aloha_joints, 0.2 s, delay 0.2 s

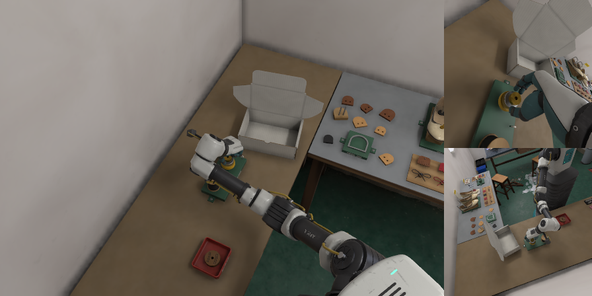R joints 40 32 63 -12 -105 88, 463 -592 890, 0 0 -100, -36 -93 0, 38, tips 14 20 125, 23 73 126, 6 73 125, -10 42 58, -22 41 53. Torso joints 325. Base. Camera 204 145 2051, 21 -54 -82, -95 -30 -4
[0.696, 0.555, 1.104, -0.218, -1.831, 1.528, 0.39, 0.014, 0.020, 0.125, 0.023, 0.073, 0.126, 0.006, 0.073, 0.125, -0.010, 0.042, 0.058, -0.022, 0.041, 0.053, 0.325, 0.000, 0.000, 0.000]

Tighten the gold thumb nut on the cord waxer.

[0.286, 0.850, 1.554, 0.304, -1.444, 1.002, 0.39, 0.015, 0.021, 0.125, 0.023, 0.073, 0.126, 0.006, 0.074, 0.125, -0.010, 0.040, 0.063, -0.021, 0.039, 0.058, 0.325, 0.000, 0.000, 0.000]
